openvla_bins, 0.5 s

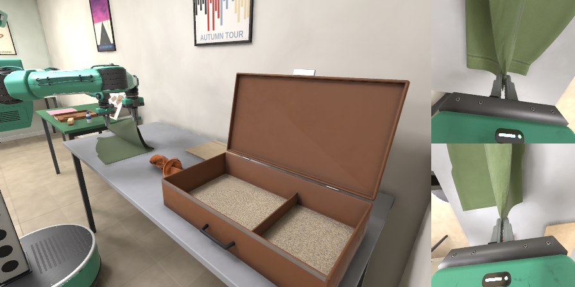R -464 -142 1342, 1 94 34, 70 -25 67, 4. L -775 -139 1670, 1 94 35, -71 26 -66, 8. Base. Camera 1345, -1 -94 -35

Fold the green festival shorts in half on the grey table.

128 128 128 128 128 128 0 128 128 128 128 128 128 9 129 128 128
